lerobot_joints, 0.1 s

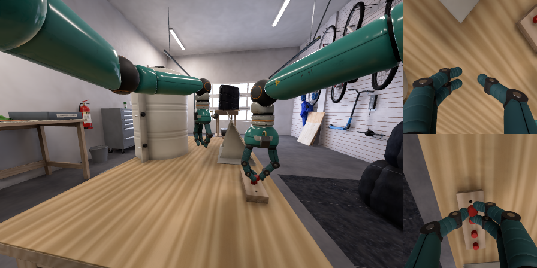R joints 126 12 -93 50 -78 76 133, 566 125 694, 1 1 -100, -35 93 1, 4, tips 0 -10 144, 12 14 147, -12 8 145. L joints 100 68 -59 64 86 -91 84, 644 373 746, 1 0 -100, -42 -91 0, 25, tips 0 22 145, 12 -21 147, -12 -21 147. Torso joints 296. Base. Head 34 9. Camera 162 52 876, 82 56 -15, 56 -83 0
{"right_j1.pos": 125.9, "right_j2.pos": 12.4, "right_j3.pos": -93.5, "right_j4.pos": 50.5, "right_j5.pos": -78.1, "right_j6.pos": 76.0, "right_j7.pos": 132.8, "right_grip.pos": 3, "right_thumb_x.pos": 0.0, "right_thumb_y.pos": -9.7, "right_thumb_z.pos": 144.2, "right_index_x.pos": 11.5, "right_index_y.pos": 13.7, "right_index_z.pos": 146.6, "right_middle_x.pos": -11.5, "right_middle_y.pos": 8.3, "right_middle_z.pos": 144.9, "left_j1.pos": 100.4, "left_j2.pos": 67.8, "left_j3.pos": -59.1, "left_j4.pos": 63.9, "left_j5.pos": 85.7, "left_j6.pos": -91.1, "left_j7.pos": 84.2, "left_grip.pos": 20, "left_thumb_x.pos": 0.0, "left_thumb_y.pos": 21.8, "left_thumb_z.pos": 145.4, "left_index_x.pos": 11.5, "left_index_y.pos": -21.0, "left_index_z.pos": 146.5, "left_middle_x.pos": -11.5, "left_middle_y.pos": -20.5, "left_middle_z.pos": 146.7, "t1.pos": 295.5, "forward.pos": 0.0, "left.pos": 0.0, "turn_left.pos": 0.0, "pan.pos": 34.3, "tilt.pos": 8.9}

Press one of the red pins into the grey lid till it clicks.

{"right_j1.pos": 125.9, "right_j2.pos": 12.4, "right_j3.pos": -93.5, "right_j4.pos": 50.5, "right_j5.pos": -78.1, "right_j6.pos": 76.0, "right_j7.pos": 132.8, "right_grip.pos": 0, "right_thumb_x.pos": 0.0, "right_thumb_y.pos": 9.8, "right_thumb_z.pos": 133.6, "right_index_x.pos": 11.5, "right_index_y.pos": -4.4, "right_index_z.pos": 138.5, "right_middle_x.pos": -11.5, "right_middle_y.pos": -2.8, "right_middle_z.pos": 139.8, "left_j1.pos": 100.4, "left_j2.pos": 67.8, "left_j3.pos": -59.2, "left_j4.pos": 63.9, "left_j5.pos": 85.7, "left_j6.pos": -91.1, "left_j7.pos": 84.2, "left_grip.pos": 20, "left_thumb_x.pos": 0.0, "left_thumb_y.pos": 22.1, "left_thumb_z.pos": 145.5, "left_index_x.pos": 11.5, "left_index_y.pos": -21.1, "left_index_z.pos": 147.0, "left_middle_x.pos": -11.5, "left_middle_y.pos": -20.8, "left_middle_z.pos": 146.8, "t1.pos": 295.5, "forward.pos": -0.1, "left.pos": 0.1, "turn_left.pos": 0.0, "pan.pos": 34.2, "tilt.pos": 8.9}
